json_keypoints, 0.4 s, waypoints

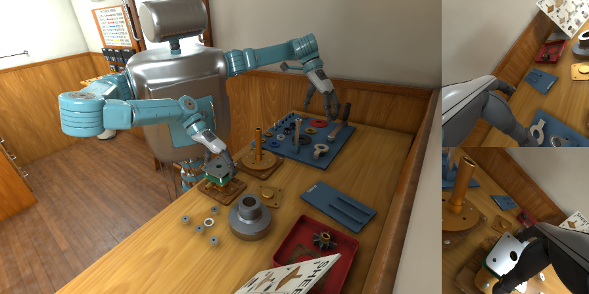R 392 -8 932, 4 1 -100, 92 39 4, 96, tips 16 -11 124, 24 104 125, 6 106 126. L 444 357 1052, 0 0 -100, -100 0 0, 96, tips 15 12 123, 24 -106 124, 6 -106 125. Base. Camera 959 -231 1397, -78 33 -54, 44 89 -9
{"right": {"points": [387.3, -9.6, 1052.2, 338.7, -30.8, 929.9, 445.6, 14.0, 934.7], "thumb": [15.6, -10.5, 123.5], "index": [24.3, 103.7, 125.0], "middle": [6.1, 106.1, 125.6]}, "left": {"points": [444.4, 357.0, 1172.1, 386.2, 356.9, 1052.2, 502.2, 356.3, 1052.0], "thumb": [14.6, 12.1, 123.0], "index": [24.1, -105.9, 124.2], "middle": [6.4, -106.3, 125.1]}, "base": [0.0, 0.0, 0.000]}

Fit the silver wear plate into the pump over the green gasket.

{"right": {"points": [386.4, -10.1, 1059.2, 338.0, -31.6, 936.9, 444.9, 13.3, 941.7], "thumb": [15.6, -12.0, 123.4], "index": [24.2, 105.5, 124.7], "middle": [6.0, 105.7, 125.4]}, "left": {"points": [444.4, 357.0, 1172.0, 386.2, 356.9, 1052.1, 502.2, 356.4, 1051.9], "thumb": [14.7, 12.1, 123.2], "index": [24.2, -105.4, 124.3], "middle": [6.3, -106.5, 125.1]}, "base": [0.1, -0.2, 0.000]}
